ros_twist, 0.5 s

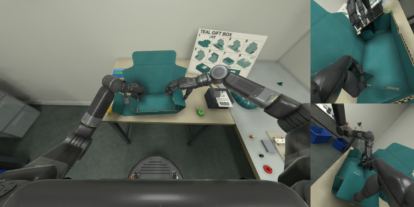R 458 -117 104, 2 38 -93, 4 92 38, 96, tips 15 -11 123, 21 104 125, 4 106 125, -13 107 121, -28 104 102. L 503 92 38, 15 -2 -99, -53 84 -10, 0, tips 17 -36 106, 20 -49 108, 6 -46 60, -10 -43 56, -22 -42 51. Base. Head 0 52. Camera 89 -2 556, 57 0 -82, 0 -100 0

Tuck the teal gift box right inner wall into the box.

right_twist: {linear: {x: -0.004, y: 0.009, z: 0.034}, angular: {x: 0.34, y: -0.01, z: 0.08}}
right_gripper: {position: 0.087}
right_thumb: {thumb_x: -0.001, thumb_y: -0.002, thumb_z: 0.000}
right_index: {index_x: 0.000, index_y: 0.000, index_z: 0.000}
right_middle: {middle_x: 0.000, middle_y: 0.000, middle_z: 0.000}
right_ring: {ring_x: 0.000, ring_y: 0.000, ring_z: 0.000}
right_little: {little_x: 0.000, little_y: 0.000, little_z: 0.000}
left_twist: {linear: {x: 0.000, y: 0.000, z: 0.000}, angular: {x: 0.00, y: 0.00, z: 0.00}}
left_gripper: {position: 0.000}
left_thumb: {thumb_x: 0.000, thumb_y: 0.000, thumb_z: 0.000}
left_index: {index_x: 0.000, index_y: 0.000, index_z: 0.000}
left_middle: {middle_x: 0.000, middle_y: 0.000, middle_z: 0.000}
left_ring: {ring_x: 0.000, ring_y: 0.000, ring_z: 0.000}
left_little: {little_x: 0.000, little_y: 0.000, little_z: 0.000}
cmd_vel: {linear: {x: 0.000, y: 0.000}, angular: {z: 0.000}}
head: {pan: 0.00, tilt: 0.00}
